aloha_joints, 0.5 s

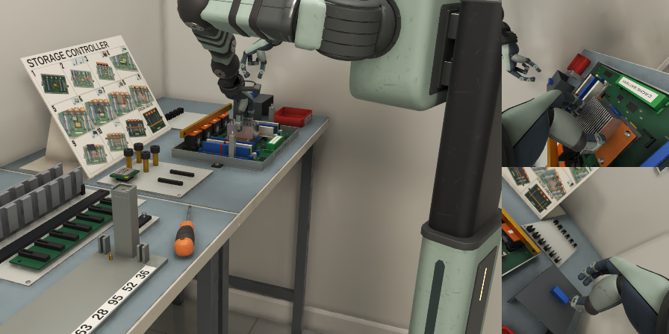R joints 118 15 4 68 -10 -17 -29, 674 -249 136, 1 -1 -100, 94 35 1, 28, tips 13 19 104, 20 60 106, 5 59 105, -8 34 55. L joints 96 17 60 86 25 -7 -86, 516 -29 55, -1 0 -100, -34 94 0, 46, tips 13 -9 105, 18 -68 105, 3 -68 105, -11 -68 102. Torso joints 795. Base. Camera -434 1052 481, 61 -71 -36, -75 -66 2
[1.684, 0.296, 1.048, 1.506, 0.438, -0.115, -1.493, 0.57, 0.013, -0.009, 0.105, 0.018, -0.068, 0.105, 0.003, -0.068, 0.105, -0.011, -0.068, 0.102, 2.062, 0.260, 0.070, 1.194, -0.169, -0.295, -0.514, 0.35, 0.013, 0.019, 0.104, 0.020, 0.060, 0.106, 0.005, 0.059, 0.105, -0.008, 0.034, 0.055, 0.795, 0.000, 0.000, 0.000]

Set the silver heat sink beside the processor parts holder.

[1.832, 0.404, 1.105, 1.638, 0.537, -0.173, -1.442, 0.39, 0.015, -0.042, 0.097, 0.017, -0.049, 0.101, 0.003, -0.056, 0.102, -0.011, -0.063, 0.101, 2.066, 0.259, 0.070, 1.199, -0.168, -0.293, -0.514, 0.36, 0.013, 0.019, 0.104, 0.020, 0.060, 0.106, 0.005, 0.060, 0.105, -0.008, 0.034, 0.056, 0.795, 0.000, 0.000, 0.000]
